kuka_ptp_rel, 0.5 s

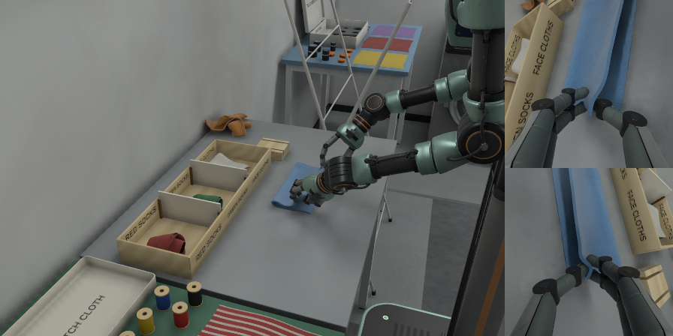R joints -19 -4 86 42 -39 -30, 403 -102 42, 55 46 -70, 82 -14 55, 0, tips 0 -8 147, 12 5 148, -12 5 147. L joints -16 -2 83 44 -39 -29, 421 119 39, 55 -45 -70, -82 -15 -55, 0, tips 0 6 144, 12 -8 146, -12 -8 146. Torso joints 940. Base. Camera 126 1246 800, 32 -81 -50, -93 -36 -1

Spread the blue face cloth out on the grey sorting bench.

R: PTP_REL {A1 0.12, A2 0.08, A3 -1.27, A4 1.23, A5 1.18, A6 -1.66}
L: PTP_REL {A1 -0.06, A2 0.03, A3 -0.88, A4 1.46, A5 0.91, A6 -1.63}
